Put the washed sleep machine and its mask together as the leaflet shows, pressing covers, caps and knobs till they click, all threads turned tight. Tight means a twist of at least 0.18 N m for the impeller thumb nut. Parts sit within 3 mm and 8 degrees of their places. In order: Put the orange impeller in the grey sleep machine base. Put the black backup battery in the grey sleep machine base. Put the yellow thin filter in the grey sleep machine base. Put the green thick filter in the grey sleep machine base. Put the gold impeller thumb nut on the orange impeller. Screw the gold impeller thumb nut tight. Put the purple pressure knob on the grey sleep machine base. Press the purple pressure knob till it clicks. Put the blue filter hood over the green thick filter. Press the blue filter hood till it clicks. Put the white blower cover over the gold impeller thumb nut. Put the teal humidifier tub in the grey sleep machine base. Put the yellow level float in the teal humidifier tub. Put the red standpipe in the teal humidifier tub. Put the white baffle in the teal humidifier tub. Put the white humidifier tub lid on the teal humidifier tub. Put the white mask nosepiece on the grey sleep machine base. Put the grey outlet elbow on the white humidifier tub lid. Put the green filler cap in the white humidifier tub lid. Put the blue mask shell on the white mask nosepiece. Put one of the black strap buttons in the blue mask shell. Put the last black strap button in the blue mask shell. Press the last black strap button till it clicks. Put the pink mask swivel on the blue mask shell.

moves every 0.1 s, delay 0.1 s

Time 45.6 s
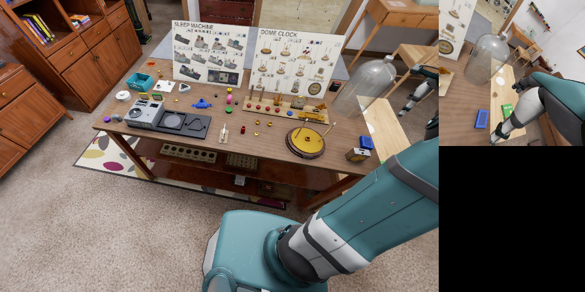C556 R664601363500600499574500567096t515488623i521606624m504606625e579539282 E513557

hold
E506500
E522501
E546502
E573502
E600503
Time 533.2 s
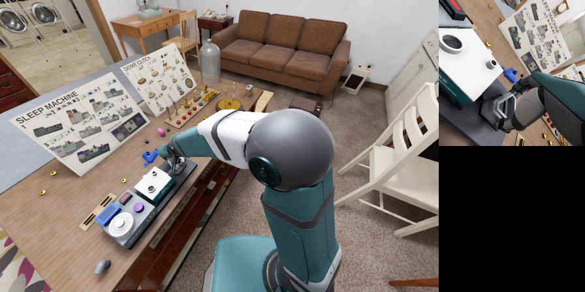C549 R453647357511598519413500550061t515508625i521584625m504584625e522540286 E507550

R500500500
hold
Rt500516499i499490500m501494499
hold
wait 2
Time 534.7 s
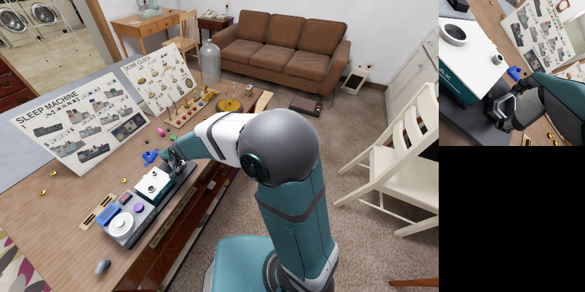C549 R453652358511598518414501551061t515508625i521584626m504584625e520542289 E507550

hold
hold
hold
R501501500
hold
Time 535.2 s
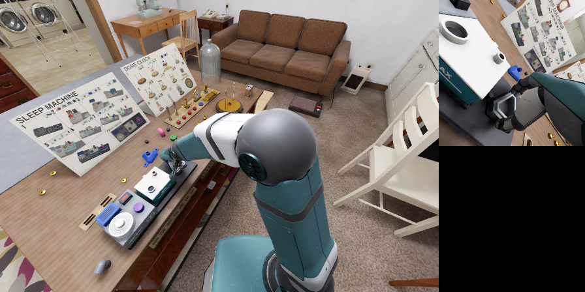C549 R453653358511598518414500551061t515508625i521584626m504584625e519542289 E507550

R500502500
R500502500
R500502500
hold
R500502500
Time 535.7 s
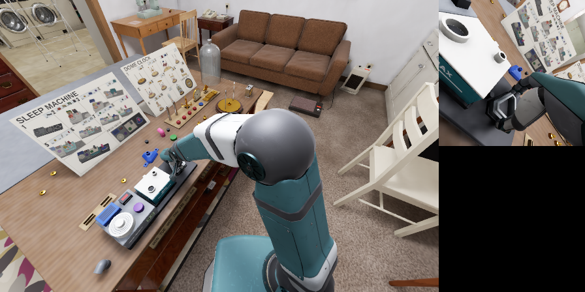C549 R452654358511598518414500551061t515508625i520584626m504584625e519542290 E507550

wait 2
Rt501508500i500495500m500497500
Rt501500500i500500501m500499500
Rt500498500i500502500m500502500
Rt500496500i500504500m500504500
R501502500t500496500i500505500m500505500
Ri500504500
Rt500499500
hold
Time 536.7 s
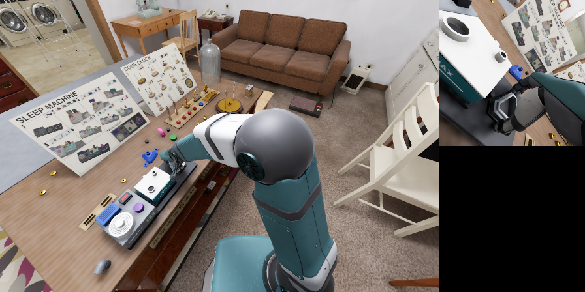C549 R453654358511598518414500551072t515503625i520590626m504590625e519543290 E507550

hold
R500498500
R500495500
R500490500m500501500
R500484500
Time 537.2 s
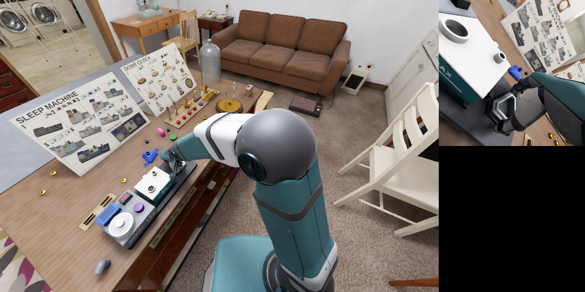C549 R453653358511598518414501551072t515503625i520590626m504590625e519542289 E507550

R500480500i501501500
R500480500
R500484500
R500489500
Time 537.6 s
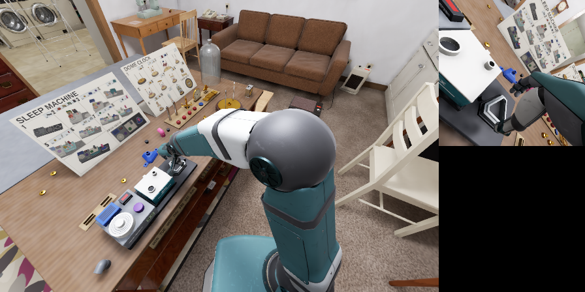C549 R453645358511598518414500551073t515503625i521591626m504591625e522540286 E507550

hold
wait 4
Rt500498500i500502500m500501500
Rt500494500i501507500m500505500
Rt500489499i502511499m501510500
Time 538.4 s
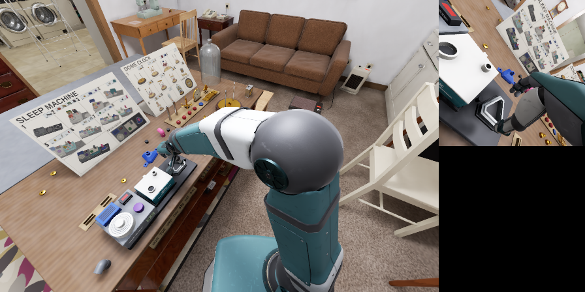C549 R453643358511598518414501551073t515503625i521591626m504591625e523539285 E507550

Rt500488499i502509499m502513500
Rt500491499i502507499m502511500
Ri501505499
hold
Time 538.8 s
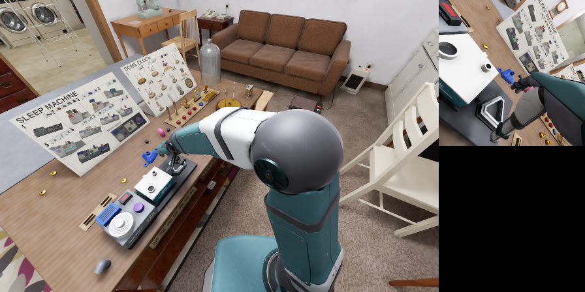C549 R453643358511598518414501551096t515489623i524603625m506604626e523539285 E507550

hold
R506498494t500510501i500495501m500494499
R513495487t500516501i500488501m500488499
R523491477t500515501i500487501m500488500
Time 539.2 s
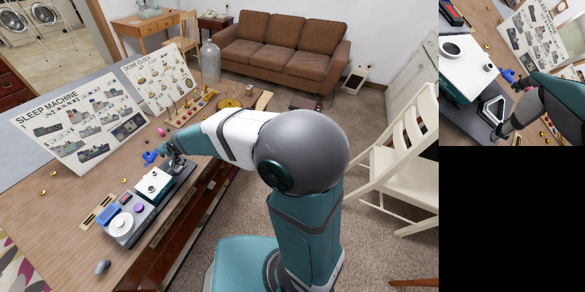C549 R454643356511598518414500551094t515494624i524602625m506603625e524539284 E507550

R531489468t500512500i500489500m500487500
R535487464t500512500i500489500m500487501
R533488465t500512500i500489500m500488500
R526491473t500505500i500489500m500488500
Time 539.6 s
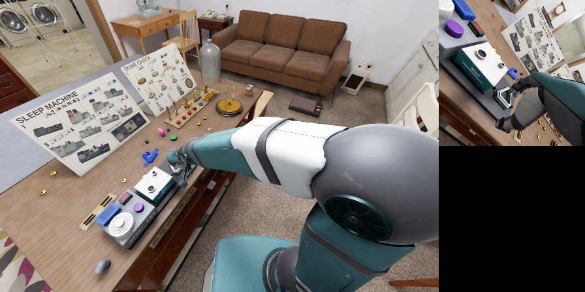C549 R467638343511598519414500551060t515511625i524586626m506586625e535533272 E507550

R517494483t500503500i500496500m500495500
R508497492t500502500i500495500m500496500
Rt500499500i500499500m500499500
Rt500505499i500496499m500496499
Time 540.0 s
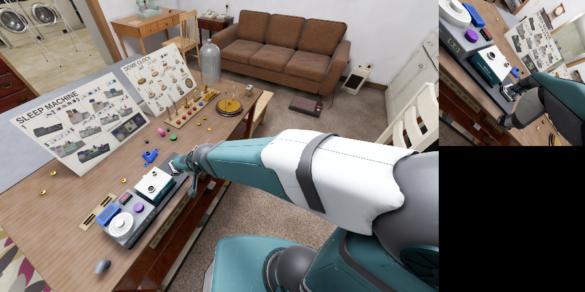C549 R473635336511598518414500551047t515516625i524578626m506578625e544532263 E507550

Rt500502500i500498500m500498500
R501500500t499500500i500499500m501500500
Rt500499500m500501500 B497500496
B491500489
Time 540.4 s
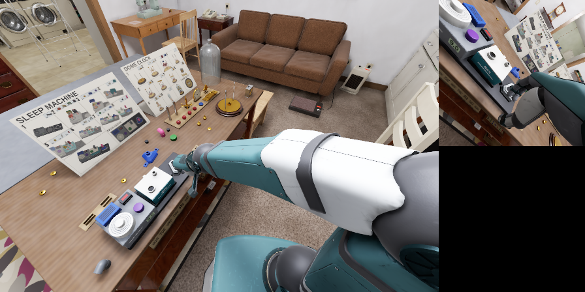C549 R474636336511598518414501551044t515517624i524576625m507576625e544532263 E507550

B484500481
B478501473
B473501465
B467501459
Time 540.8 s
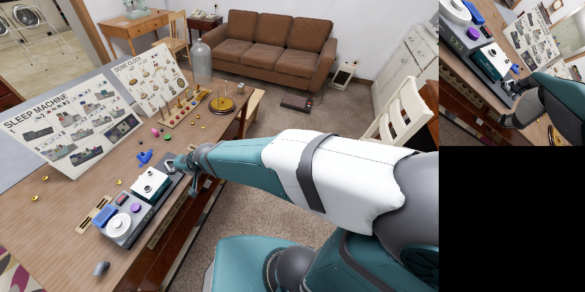C549 R474636336511598518414501551044t515517624i524576625m506576625e544532265 E507550

R500500500500501500500 B462502453
B456502445
R501499501 B451503440
B447503435
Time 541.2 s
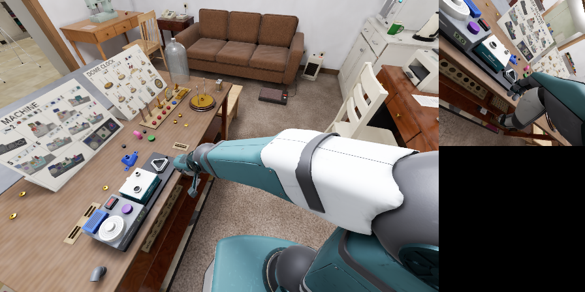C549 R474636336511598517414501551044t515517624i524576625m506576625e544532266 E507550

B444504431
B441504427
B438504424
B435505420
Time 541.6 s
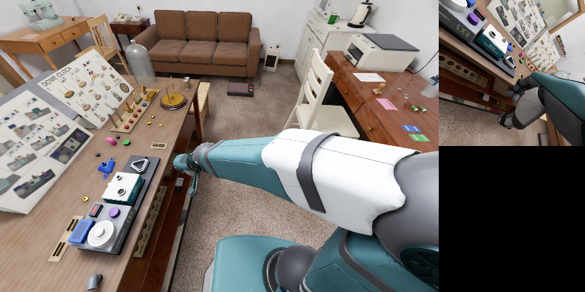C549 R474635336511598518414501551044t515517624i524576625m506576625e544532267 E507550

B434505417
B433505418
B433505418
B433506417
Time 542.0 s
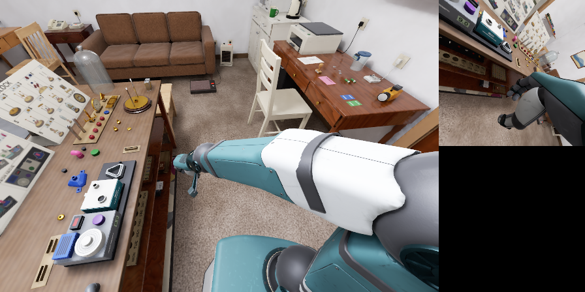C549 R474635336511598518414500551044t515517624i524576625m506576625e544532267 E507550

B434506418
B436505421
B438505425
B440505427
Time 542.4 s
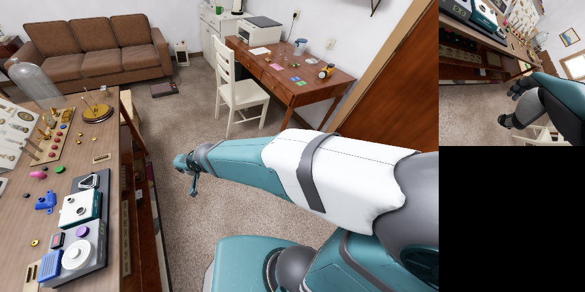C549 R474635336511598518414500551044t515517624i524576625m506576625e544532267 E507550

B443504431
B447504437
B452504440
B456503446
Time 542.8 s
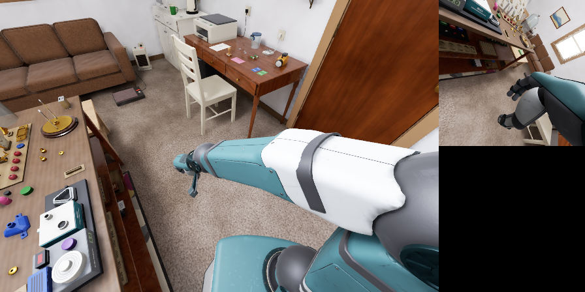C549 R474635336511598518414500551044t515517624i524576625m506576625e544532266 E507550

B461503454
B466502461
R500501500500500500500 B472502468
B478502476
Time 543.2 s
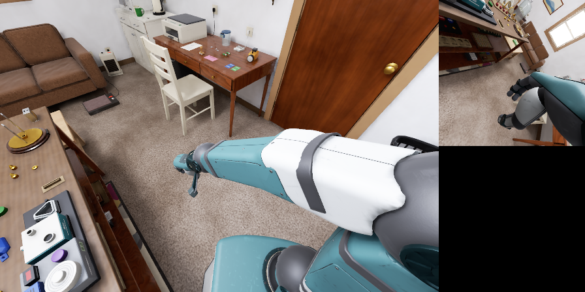C549 R474635336511598518414500551044t515517624i524576625m506576625e544532265 E507550

B485501484
R499500500 B491501492
hold
B497501506
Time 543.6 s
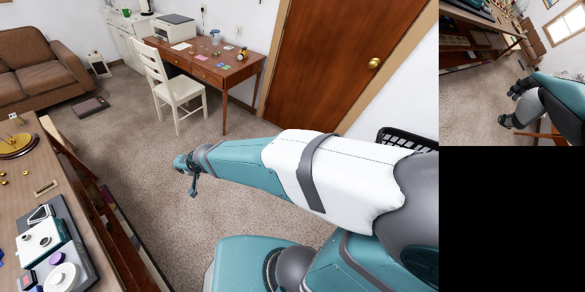C549 R473636336511598518414500551044t515517624i524576625m506576625e544532264 E507550

B492501518
B486501533
B481500548
B477500562
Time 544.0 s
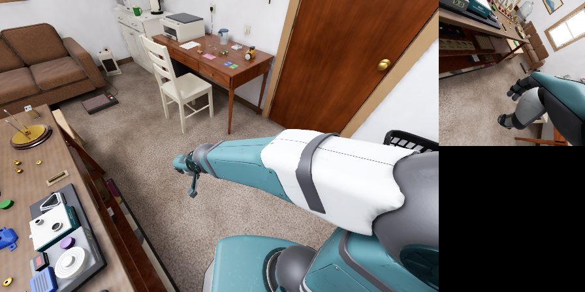C549 R473636336511598518414500551044t515517624i524576625m506576625e544532264 E507550

R500500499 B474499572
B471498581
R499499499500499500500 B469498586
B468497587
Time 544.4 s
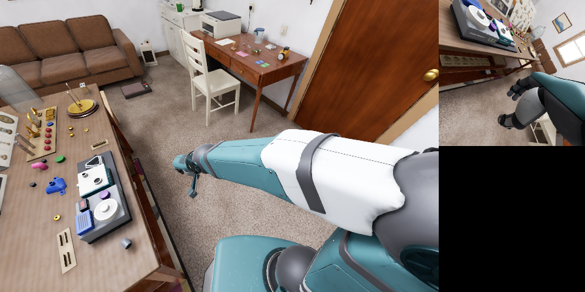C549 R473636336511598518414500551044t515517624i524576625m506576625e545532265 E507550

R500500500 B469497585
B471497579
B473498571
R501500501 B476498564
